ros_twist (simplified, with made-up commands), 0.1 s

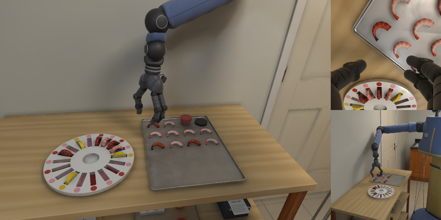R 746 -295 99, 5 13 -99, -96 29 -1, 75, tips 0 -49 177, 15 49 178, -15 48 178. Base. Camera 343 381 567, 37 -79 -49, -89 -45 3

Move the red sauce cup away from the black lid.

twist: {linear: {x: -0.097, y: -0.121, z: 0.007}, angular: {x: -0.08, y: 0.08, z: -1.79}}
gripper: {position: 0.075}
thumb: {thumb_x: 0.000, thumb_y: 0.000, thumb_z: 0.000}
index: {index_x: 0.000, index_y: 0.000, index_z: 0.000}
middle: {middle_x: 0.000, middle_y: 0.000, middle_z: 0.000}
cmd_vel: {linear: {x: 0.000, y: 0.000}, angular: {z: 0.00}}
